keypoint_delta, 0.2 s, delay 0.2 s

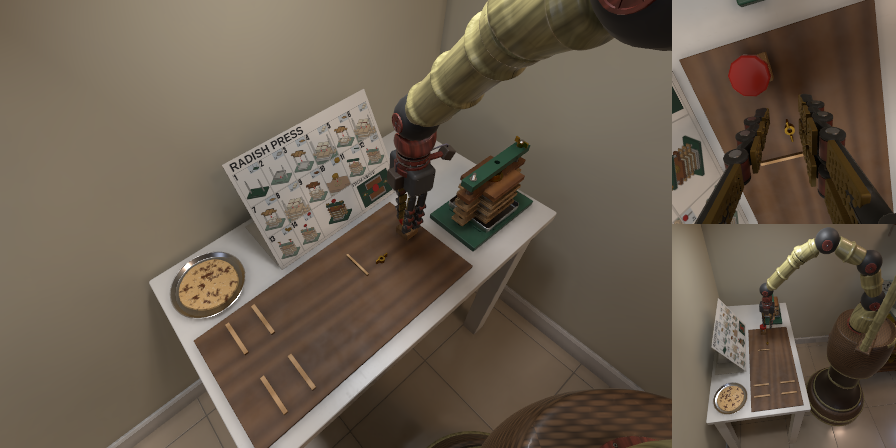R 107 668 541, 0 100 1, 43 1 -90, 30. Camera 801, -6 78 62, 100 8 0

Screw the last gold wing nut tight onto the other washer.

R449546470488500495510501509
